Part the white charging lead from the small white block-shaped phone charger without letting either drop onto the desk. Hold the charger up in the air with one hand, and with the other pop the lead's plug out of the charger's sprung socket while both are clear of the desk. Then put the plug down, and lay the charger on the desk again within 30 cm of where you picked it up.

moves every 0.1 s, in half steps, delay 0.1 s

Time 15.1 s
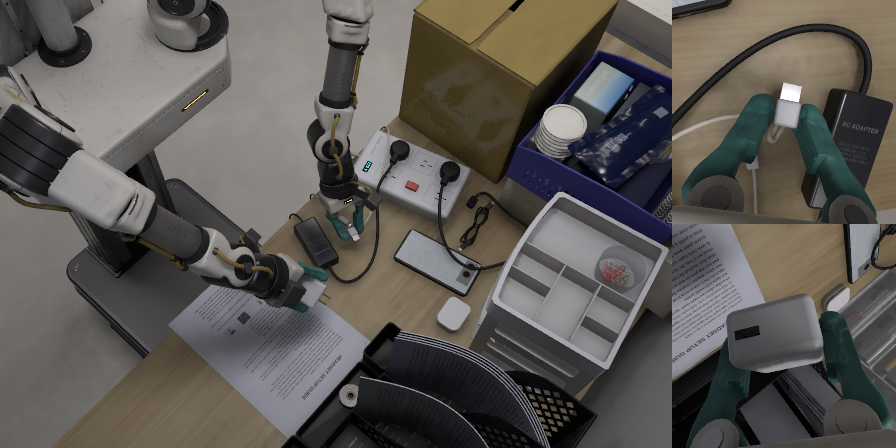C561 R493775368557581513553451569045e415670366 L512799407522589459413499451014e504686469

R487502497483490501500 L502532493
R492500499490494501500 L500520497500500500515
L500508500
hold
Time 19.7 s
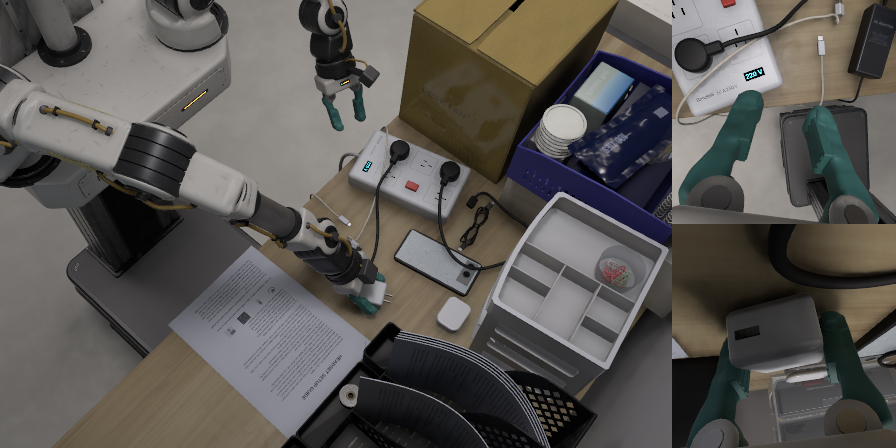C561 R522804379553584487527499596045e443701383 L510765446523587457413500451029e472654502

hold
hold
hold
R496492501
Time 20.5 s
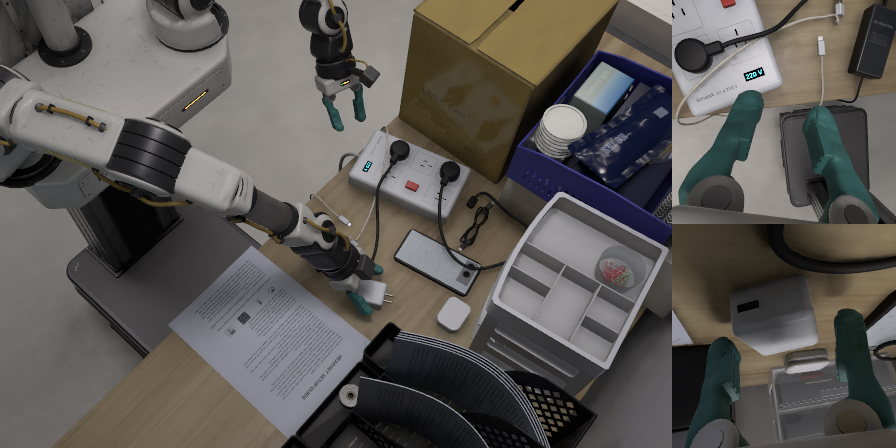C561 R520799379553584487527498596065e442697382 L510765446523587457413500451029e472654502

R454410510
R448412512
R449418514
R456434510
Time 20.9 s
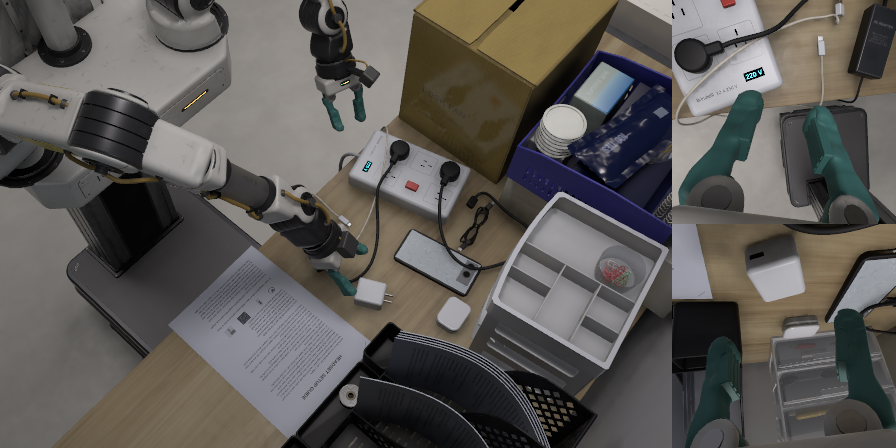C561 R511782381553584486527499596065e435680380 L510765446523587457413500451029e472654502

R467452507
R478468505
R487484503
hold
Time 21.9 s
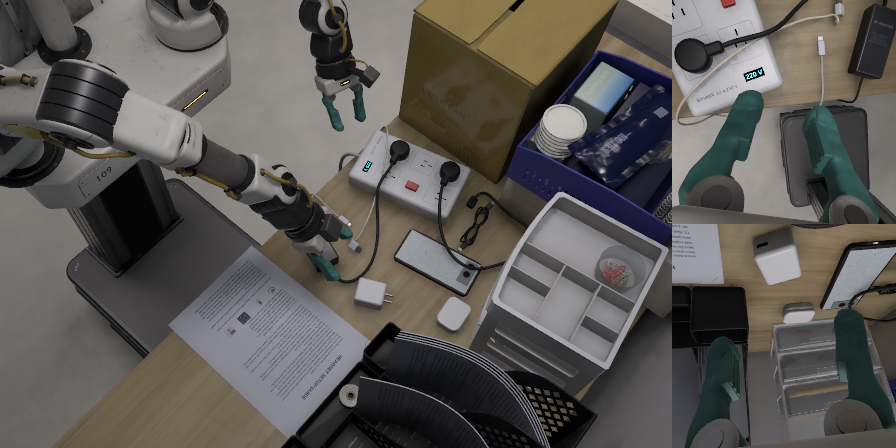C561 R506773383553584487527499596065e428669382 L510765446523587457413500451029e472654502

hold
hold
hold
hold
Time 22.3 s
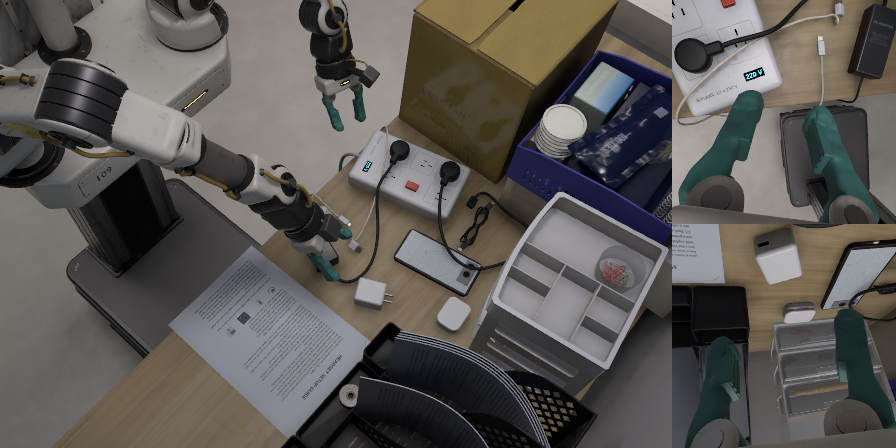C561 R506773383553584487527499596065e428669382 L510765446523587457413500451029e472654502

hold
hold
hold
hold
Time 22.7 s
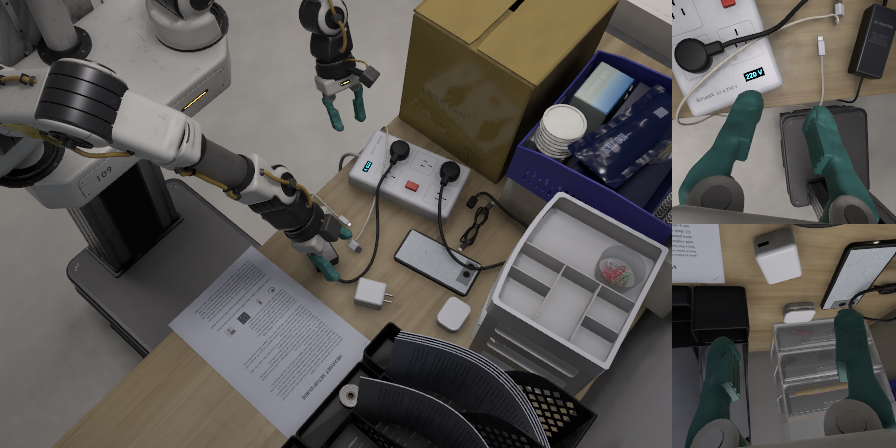C561 R506773383553584487527499596065e428669382 L510765446523587457413500451029e472654502

hold
hold
hold
hold
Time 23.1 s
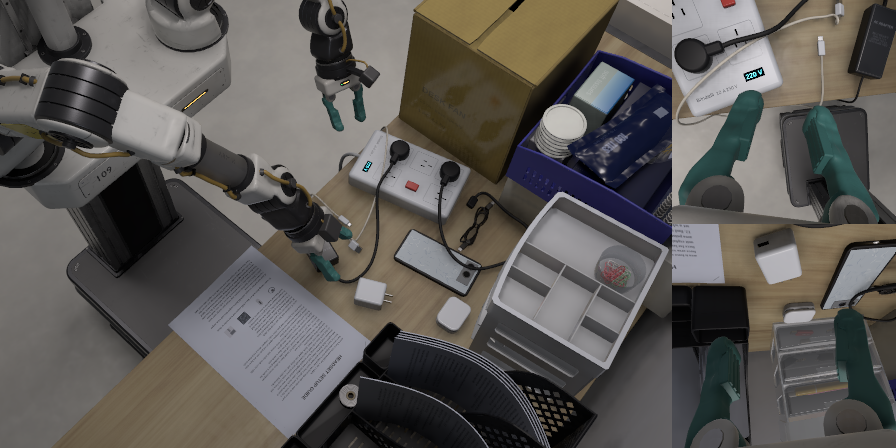C561 R506773383553584487527499596065e428669382 L510765446523587457413500451029e472654502

done
